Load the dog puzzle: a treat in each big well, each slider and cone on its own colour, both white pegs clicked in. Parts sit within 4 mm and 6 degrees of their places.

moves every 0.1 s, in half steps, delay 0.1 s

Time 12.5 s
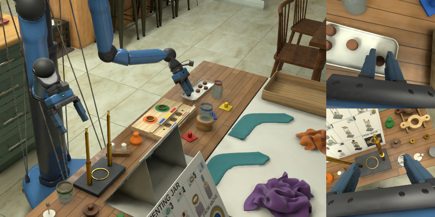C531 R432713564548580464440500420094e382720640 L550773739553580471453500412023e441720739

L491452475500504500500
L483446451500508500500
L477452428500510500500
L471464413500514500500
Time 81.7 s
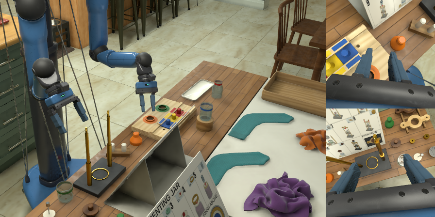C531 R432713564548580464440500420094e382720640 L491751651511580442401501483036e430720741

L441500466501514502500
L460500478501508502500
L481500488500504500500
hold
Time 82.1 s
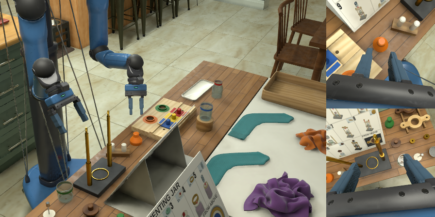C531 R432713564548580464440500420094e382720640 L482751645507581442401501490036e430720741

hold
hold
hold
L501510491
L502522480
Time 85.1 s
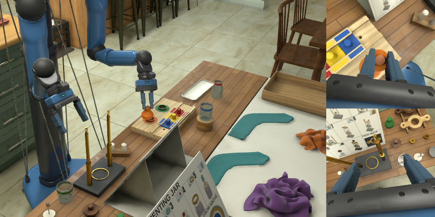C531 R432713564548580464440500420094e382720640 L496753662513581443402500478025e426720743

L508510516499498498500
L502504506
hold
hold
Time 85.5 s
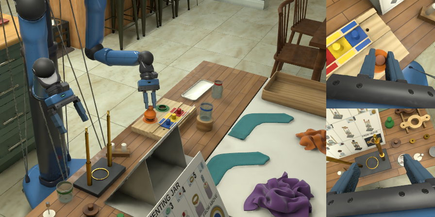C531 R432713564548580464440500420094e382720640 L498755667514581443403501477025e424720744

L500510500
L502518499
L502518499
L501514502
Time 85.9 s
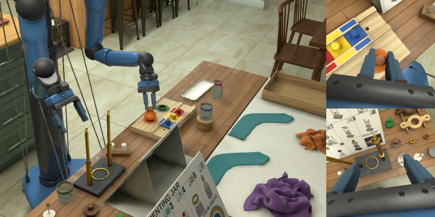C531 R432713564548580464440500420094e382720640 L498758667514581443403501477025e424720744

L499514503
L500512500
hold
L500502500
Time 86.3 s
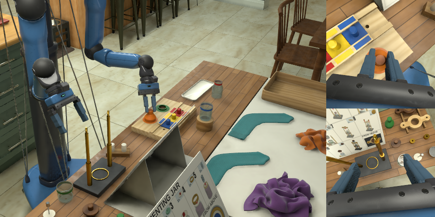C531 R432713564548580464440500420094e382720640 L498761667514581443403501477025e423720744

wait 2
L500500500501500502510
L500500500501500502508
L500502500500500500500
hold
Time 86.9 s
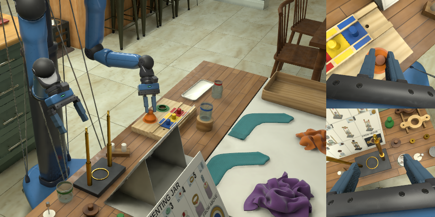C531 R432713564548580464440500420094e382720640 L498761667514581443403500477034e424720744

hold
L500498500
hold
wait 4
R511492490 L497484510
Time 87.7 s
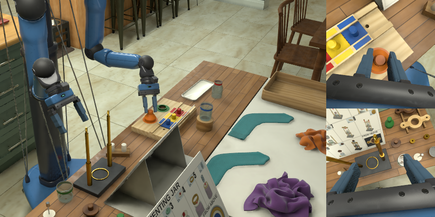C531 R432713564548580464440500420094e382720640 L498761667514581443403500477033e424720744

R526482478 L495466521
R545472465 L498448537500496500500
R559466452500500500460 L505438551500490500500
R567466438500496500460 L519450561500480500500
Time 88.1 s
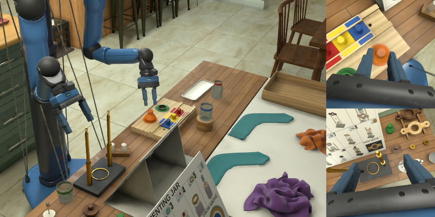C531 R441708556548580464441500420094e389719627 L498750675516581443404500473033e420719745

R566474428499494498460 L536468566501470502500
R554488419499492498500 L547482566499464503500
R541504411499488498460 L550490563500464500500
R521524410499486498460 L552496562499464498500
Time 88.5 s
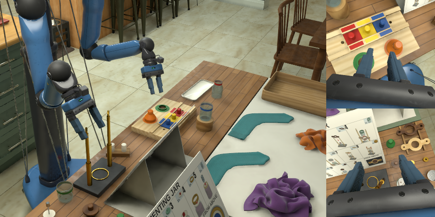C531 R453705541550580467445500416068e396714614 L506745688527581447412499453033e417719743

R505542411497486499500 L553500560499464498500
R499558418497488497500 L550502557500464500500
R500568428495492493500 L546502552500468500500
R505574441495496491500 L535502539499476498500
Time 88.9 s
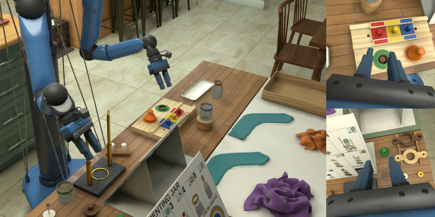C531 R455715522555579472454500411036e398710603 L517745701540580456427499432033e418719741

R509574454495500493500 L524502526501484497500
R508560469495502493500 L513502512502492499500
R504540482
R500520494
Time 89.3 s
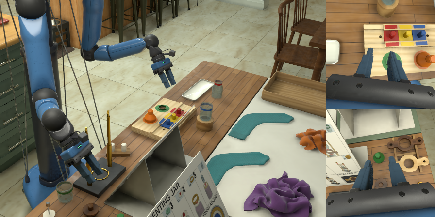C531 R457730513559575470455500411036e396709602 L522746705545580460434500425033e419719740

R499506498499502498500
hold
hold
hold
B497496504
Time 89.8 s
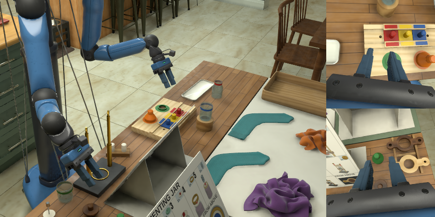C531 R457731513560574469454500411036e396710603 L522745705545580461434500425033e419719740

B492489511
B487482518
B482476524
B478470529
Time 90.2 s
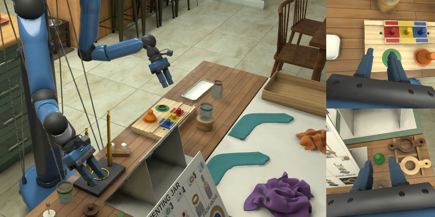C531 R459731513560574471457500410036e394710601 L517746707546580462437499423033e413719738

L496496499 B476466532
B475464534
B474464535
B476466534
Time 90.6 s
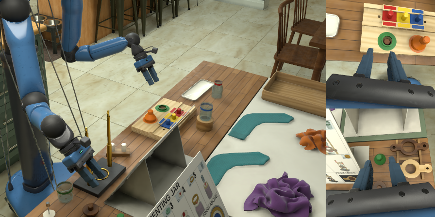C531 R460731512563574478467500406036e386710591 L497745712550580467446500416033e388719730

B478469531
B481473526
B485479520
B490487514
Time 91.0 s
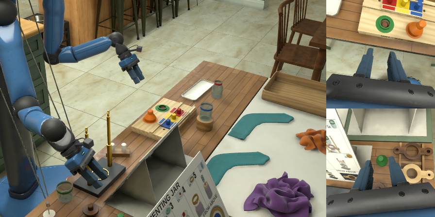C531 R462731511565574484475500403036e382710585 L480745714553580472453500412033e372719723

B496494507
hold
hold
hold
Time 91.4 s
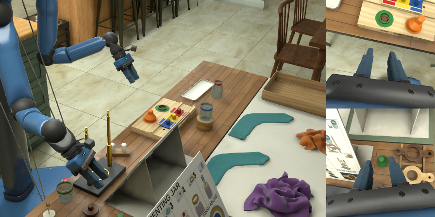C531 R463731512565574485477500403036e382710584 L478745715553580473455500411033e370719723

hold
hold
R498512500
R502526502
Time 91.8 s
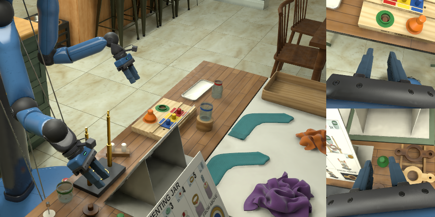C531 R463731512566574485477500403036e381710584 L478745714553580473455500411033e370719723

R504544504
R502558504
R500562502
R498556500
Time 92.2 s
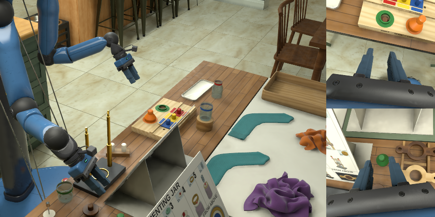C531 R464742512565574485477500403036e380711586 L478746715553580473455500411033e370719723

R500542500
R500528502
R500514502
hold
